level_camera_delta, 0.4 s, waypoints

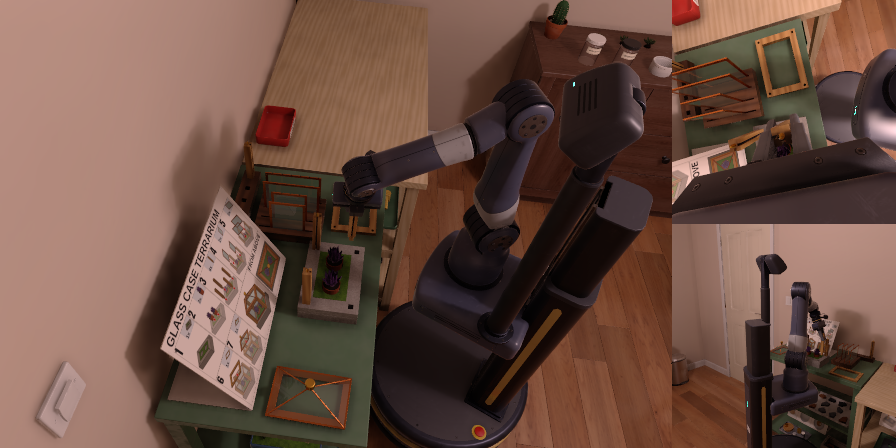R 95 934 835, 2 90 43, 100 0 -5, 20. Base. Camera 1143, 4 77 64, 100 -5 0

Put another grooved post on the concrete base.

R518526485499508499480 B500500500
